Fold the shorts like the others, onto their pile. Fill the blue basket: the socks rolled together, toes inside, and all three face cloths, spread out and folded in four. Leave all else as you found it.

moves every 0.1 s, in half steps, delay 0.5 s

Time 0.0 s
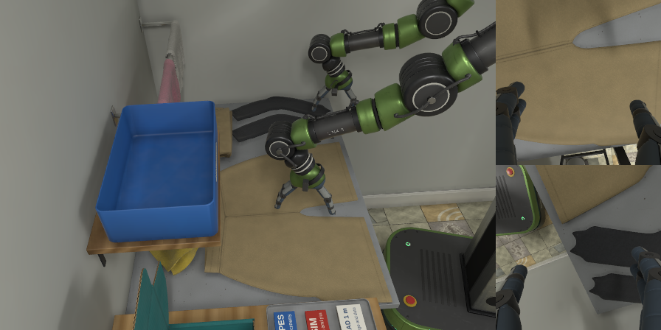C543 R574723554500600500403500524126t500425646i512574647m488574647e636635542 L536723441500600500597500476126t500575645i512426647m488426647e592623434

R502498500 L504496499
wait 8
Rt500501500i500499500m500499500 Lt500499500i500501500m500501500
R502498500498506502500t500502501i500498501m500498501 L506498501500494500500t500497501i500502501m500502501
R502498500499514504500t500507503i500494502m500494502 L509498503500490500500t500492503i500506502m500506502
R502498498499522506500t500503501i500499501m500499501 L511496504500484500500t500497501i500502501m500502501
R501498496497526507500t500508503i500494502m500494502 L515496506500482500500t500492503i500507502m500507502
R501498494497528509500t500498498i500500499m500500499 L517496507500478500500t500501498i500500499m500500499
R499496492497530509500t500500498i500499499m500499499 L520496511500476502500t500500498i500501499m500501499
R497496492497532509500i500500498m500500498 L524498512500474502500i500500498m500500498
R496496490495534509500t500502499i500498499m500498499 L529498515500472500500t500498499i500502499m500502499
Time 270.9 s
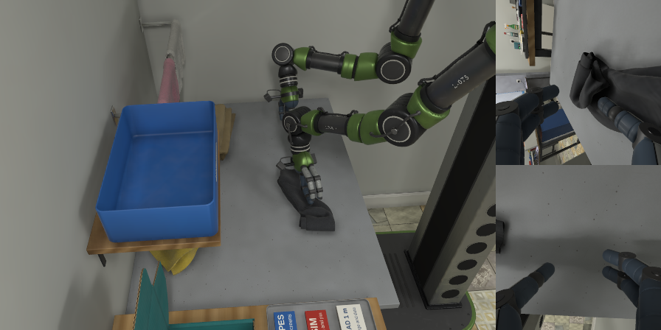C543 R532730544500600500479500598060t500461645i512538647m488537646e609666532 L544738463521551417487586550049t500534645i512467646m488468647e592656448

L504494494531500508500i500498500m500498500
L503492490535500510500t500502500i500497500m500497500
L503490488541500510500m500498500
L503488486543500512500t500503500i500498500m500498500
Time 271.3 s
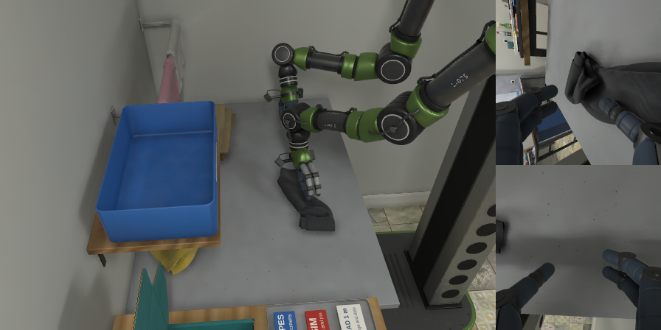C543 R532730544500600500479500598060t500461645i512538647m488537646e609666532 L543738466520556420486583555053t500536645i512466646m488466647e593656448

L505486486545500511500t500502500
L505486484547500511500t500503500i500498500m500498500
L505486484549500513500m500498500
L505488482549500513500t500502500i500497500m500497500
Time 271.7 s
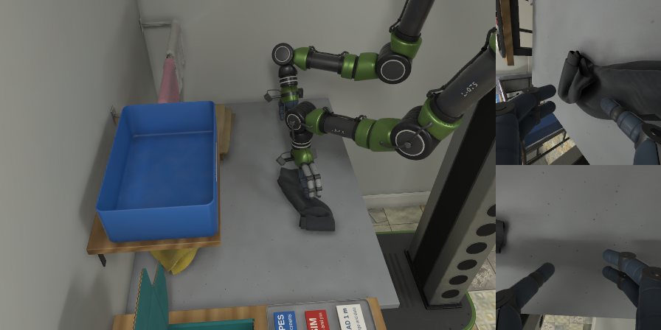C543 R532730544500600500479500598060t500461645i512538647m488537646e609666532 L544737465517571432482570569057t500538645i512463646m488463646e601662438

L505488482549500513500
L505488482547500511500t500502500i500497500m500497500
L505488484547500511500
L503490486545500511500t500503500i500497500m500497500
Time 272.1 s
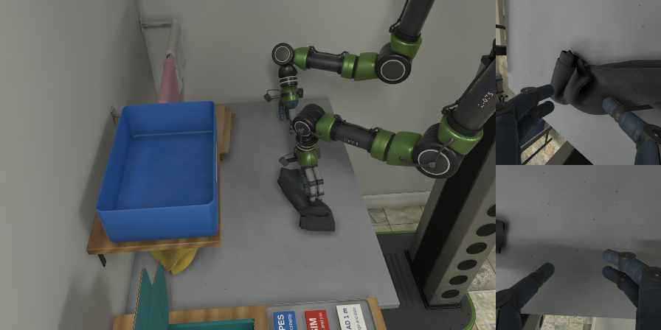C543 R532730544500600500479500598060t500461645i512538647m488537646e609666532 L544735464512587453479549585062t500540645i512462646m488462646e612666427

L503490488541500512500t500502500m500498500
L503492488539500512500t500502500i500498500m500498500
L503494490533500510500
L502496492529500508500t500501500
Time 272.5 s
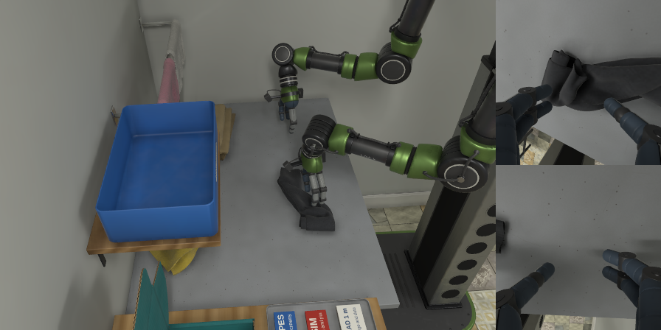C543 R532730544500600500479500598060t500461645i512538647m488537646e609666532 L544734462506597478476523594066t500542645i512459646m488459646e622667419

L502498496518500505500
hold
hold
hold
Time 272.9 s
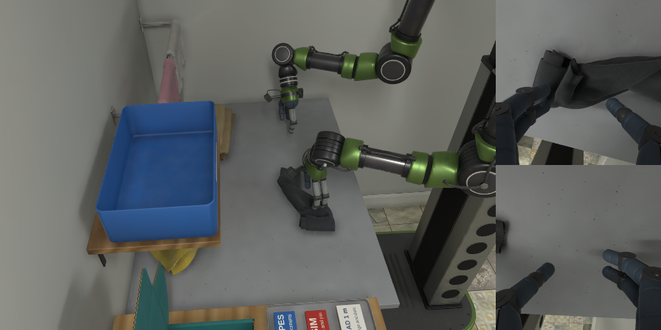C543 R532730544500600500479500598060t500461645i512538647m488537646e609666532 L544733460500600500476500597070t500544645i512457646m488457646e630667416

hold
hold
L504500492502504500500t500497500i500503500m500503500
L505504484502508500500t500496500
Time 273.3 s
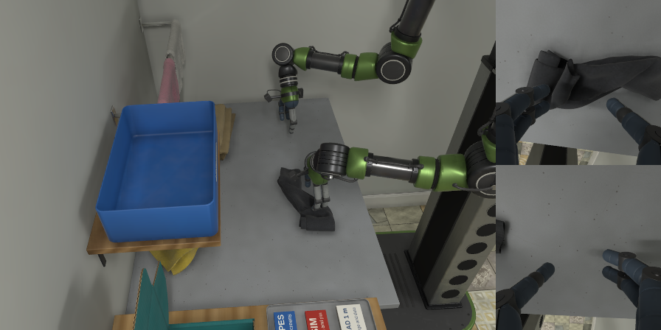C543 R532730544500600500479500598060t500461645i512538647m488537646e609666532 L544732460498600508476492597071t500545645i512457646m488457646e632667416

L504508468504514500500i500503500m500503500
L505512456504518500500t500495500i500505500m500505500
L507514446504522500500t500495500i500505500m500505500
L507518440502524502500t500491500i500509500m500509500
L507520440502524502500t500495500i500505500m500505500
L507522444502522500500t500492500i500508500m500508500
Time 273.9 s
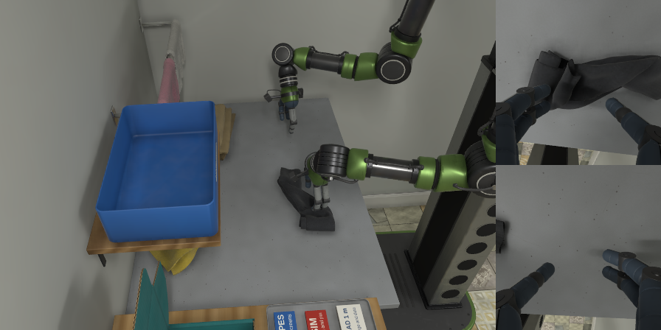C543 R532730544500600500479500598060t500461645i512538647m488537646e609666532 L545733459498600509478491597066t500542645i512459646m488459646e633667416

L505522454502518500500t500495500i500505500m500505500
L504522466502516500500t500495500i500505500m500505500
L503524480t500495500i500505500m500505500
L503526490t500499500i500501500m500501500
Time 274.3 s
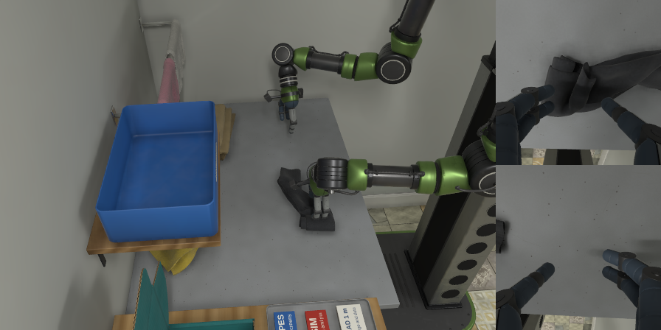C543 R532730544500600500479500598060t500461645i512538647m488537646e609666532 L545735450499599511490489599052t500535645i512465646m488465647e632667417

L502528496t500495499i500503499m500504499
L502530498t500499500i500502500m500502500
L500530498t500496499m500503500
L502530500t500493498i500505499m500505499
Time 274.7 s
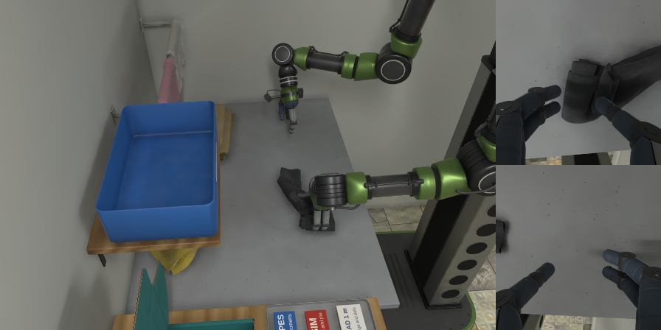C543 R532730544500600500479500598060t500461645i512538647m488537646e609666532 L546739443500599513500487599040t500529645i512471646m488471647e630667418

L502524500t500501500i500501500m500501500
L502518500t500503501m500499500
Lt500505502m500498501
Lt500504502
